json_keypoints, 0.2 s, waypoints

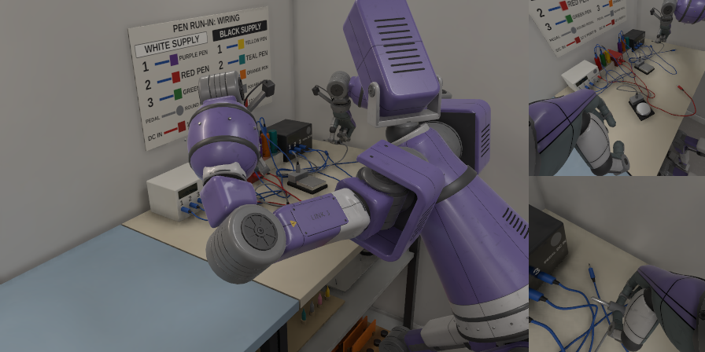R 526 -430 868, 12 36 -92, -10 -92 -37, 1, tips 18 36 105, 19 57 107, 7 45 63, -10 43 56. L 329 232 1052, -39 -19 -90, -82 52 25, 15, tips 17 -26 107, 17 -68 108, 6 -44 74, -10 -40 66. Base. Camera -254 974 1456, 56 -73 -40, -80 -60 -5
{"right": {"points": [512.5, -473.3, 978.4, 527.5, -420.2, 871.4, 525.5, -439.2, 863.7], "thumb": [17.7, 35.5, 105.4], "index": [18.5, 57.1, 107.0], "middle": [6.6, 45.2, 62.5], "ring": [-10.1, 43.3, 56.0]}, "left": {"points": [375.6, 254.4, 1160.1, 314.2, 241.1, 1056.4, 343.0, 222.5, 1047.7], "thumb": [17.1, -25.6, 106.6], "index": [17.1, -68.3, 107.7], "middle": [6.4, -43.7, 74.0], "ring": [-9.8, -40.1, 65.9]}, "base": [0.0, 0.0, 0.000]}

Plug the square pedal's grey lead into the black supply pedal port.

{"right": {"points": [512.5, -473.7, 978.5, 527.2, -420.2, 871.6, 525.3, -439.4, 863.7], "thumb": [20.4, 54.2, 94.1], "index": [23.2, 38.1, 93.9], "middle": [6.6, 44.3, 63.4], "ring": [-10.0, 42.4, 56.0]}, "left": {"points": [376.0, 254.4, 1159.6, 314.6, 241.4, 1055.9, 343.2, 222.7, 1047.2], "thumb": [17.2, -25.5, 106.8], "index": [17.3, -67.8, 108.1], "middle": [6.4, -43.7, 74.1], "ring": [-9.8, -40.0, 66.1]}, "base": [-1.0, -37.8, 0.000]}
